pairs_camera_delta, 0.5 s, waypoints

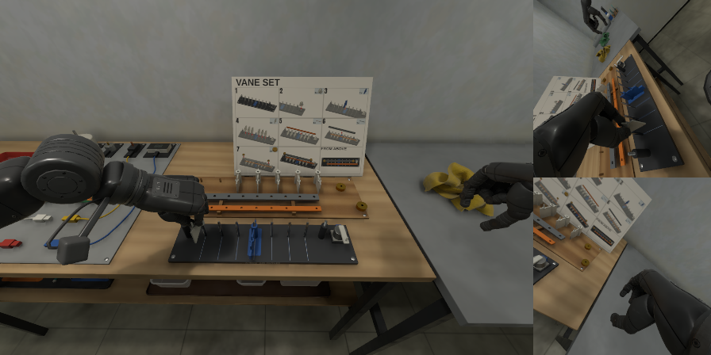R 382 63 367, 1 74 67, 1 -67 74, 21, tips 15 21 124, 15 72 125, 6 43 74, -10 40 66, -21 39 59. L -145 92 424, 2 55 83, -99 15 -7, 0, tips 15 -37 124, 17 -50 125, 7 -45 62, -10 -43 56, -22 -42 51. Base. Head 0 32. Camera 1265, 0 -74 -67

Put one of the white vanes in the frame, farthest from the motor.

R: position x=+0 y=+0 z=+1 grip=+1 thumb thumb_x=+0 thumb_y=+0 thumb_z=+0 index index_x=+0 index_y=+0 index_z=+0 middle middle_x=+0 middle_y=+0 middle_z=+0 ring ring_x=+0 ring_y=+0 ring_z=+0 little little_x=+0 little_y=+0 little_z=+0 | L: position x=+0 y=+26 z=+23 thumb thumb_x=+2 thumb_y=-14 thumb_z=-5 index index_x=+1 index_y=+7 index_z=-3 middle middle_x=+0 middle_y=+0 middle_z=+0 ring ring_x=+0 ring_y=+0 ring_z=+0 little little_x=+1 little_y=+1 little_z=+1 | base forward=+0 left=+0 turn_left=+0.0
